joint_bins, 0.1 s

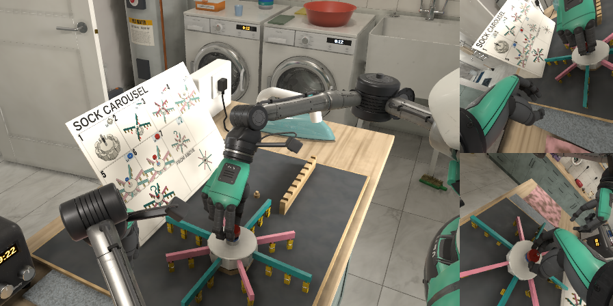R joints 97 37 -85 96 110 -64 -37, 483 -6 93, 1 -1 -100, -3 100 -1, 24, tips 15 28 124, 24 68 125, 6 67 125, -10 40 62, -21 39 55. L joints 72 46 -43 90 82 -80 -19, 579 188 132, 0 0 -100, -61 79 0, 24, tips 15 -27 124, 23 -67 125, 6 -66 126, -10 -40 66, -22 -39 60. Torso joints 224. Base. Camera 201 556 648, 39 -76 -52, -89 -46 0

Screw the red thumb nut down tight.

135 132 121 142 101 136 181 26 128 130 128 128 127 128 128 127 128 128 128 126 128 128 127 128 128 128 128 128 128 128 64 128 128 128 128 128 128 128 128 128 128 128 128 128 128 128 128 128 128 128
